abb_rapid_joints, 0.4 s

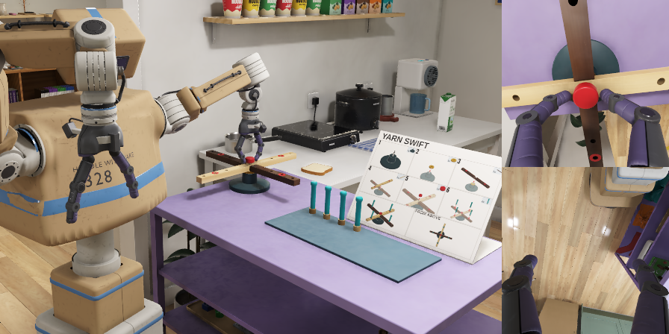R joints 158 20 -138 90 -80 59 47, 373 -288 326, 0 0 -100, 0 100 0, 126, tips 0 -74 146, 0 74 147. L joints 133 53 74 86 73 24 -164, 31 702 110, 1 0 -100, -32 -95 0, 39, tips 0 28 146, 0 -27 147. Torso joints 432. Base. Camera 1128 -962 705, -52 80 -30, 83 55 1
T_ROB_R: MoveAbsJ [158.2,20.5,-137.6,89.8,-80.5,58.8,47.4], vmax, fine, tool0;
T_ROB_R: g_MoveTo 126.1;
T_ROB_R: Set_thumb [0.0,-74.4,146.1];
T_ROB_R: Set_index [0.0,73.6,146.7];
T_ROB_L: MoveAbsJ [133.2,53.0,73.9,85.9,73.5,24.1,-164.5], vmax, fine, tool0;
T_ROB_L: g_MoveTo 38.8;
T_ROB_L: Set_thumb [0.0,28.1,145.9];
T_ROB_L: Set_index [0.0,-27.3,146.6];
Set_torso [432.1];
Set_base [0.0,0.0,0.0];

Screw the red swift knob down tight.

T_ROB_L: MoveAbsJ [136.3,51.9,75.1,87.7,68.8,25.9,-139.7], vmax, fine, tool0;
T_ROB_L: g_MoveTo 39.2;
T_ROB_L: Set_thumb [0.0,28.0,145.9];
T_ROB_L: Set_index [0.0,-27.7,146.5];
Set_base [-0.1,0.0,0.0];
